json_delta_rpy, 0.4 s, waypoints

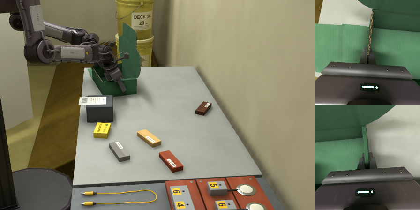R 486 -151 36, 43 -5 -90, -12 -99 0, 9. L 509 93 18, 39 -5 -92, -12 -99 0, 2. Base. Camera -217 -1753 776, 44 79 -43, 88 -48 3

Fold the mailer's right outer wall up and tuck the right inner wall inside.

{"right": {"position": {"x": -2.5, "y": -1.1, "z": -24.8}, "rotation": {"roll": -0.4, "pitch": 0.4, "yaw": 0.0}, "grip": 0.11}, "left": {"position": {"x": -3.6, "y": 1.1, "z": -14.2}, "rotation": {"roll": 0.2, "pitch": 0.2, "yaw": 0.0}, "grip": 0.00}, "base": {"forward": 0.0, "left": 0.1, "turn_left": 0.0}}
